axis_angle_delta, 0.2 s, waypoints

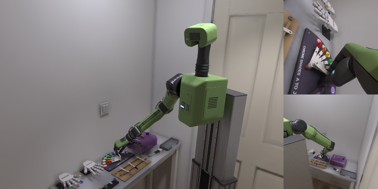R 294 -548 56, 11 -36 -93, 99 4 10, 0, tips 15 36 125, 16 58 126, 7 44 72, -10 40 64. Base. Camera 750 803 902, -41 -87 -26, -91 42 3

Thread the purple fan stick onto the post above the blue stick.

position: 0.0 0.0 -0.1; thumb: 0.0 0.3 -0.1; index: 0.1 -0.4 0.0; middle: 0.0 0.0 0.1; ring: 0.0 0.0 0.0
base: 0.0 0.0 0.0
